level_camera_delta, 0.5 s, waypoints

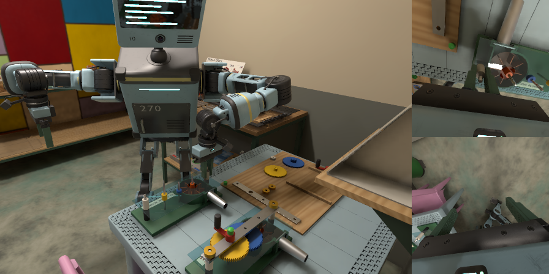R -559 377 823, 0 100 -1, -65 1 76, 110. L 15 505 818, 0 100 0, -73 0 -68, 18. Base. Camera 1308, 1 40 92, 100 -2 0

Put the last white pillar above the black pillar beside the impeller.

L500500500500500501519 B500500500
